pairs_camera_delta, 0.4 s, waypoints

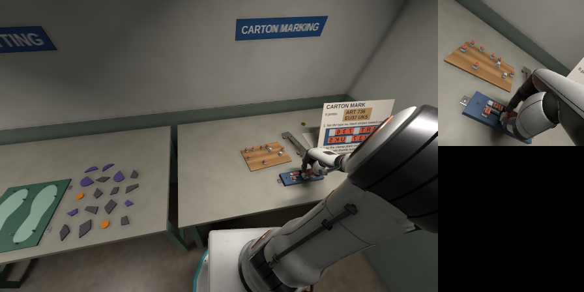R 429 128 759, -1 66 75, -9 -75 65, 1, tips 22 49 176, 24 79 178, 9 64 89, -15 61 79, -31 59 72. Base. Camera 729, 0 -67 -74

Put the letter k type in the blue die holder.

position x=+0 y=+0 z=+6 rotation rx=-1.2 ry=+0.7 rz=-1.0 grip=-1 thumb thumb_x=+1 thumb_y=+8 thumb_z=-2 index index_x=+1 index_y=-8 index_z=-3 middle middle_x=+0 middle_y=+0 middle_z=+0 ring ring_x=+0 ring_y=+0 ring_z=+0 little little_x=+1 little_y=+0 little_z=+0 | base forward=+0 left=+0 turn_left=+0.0
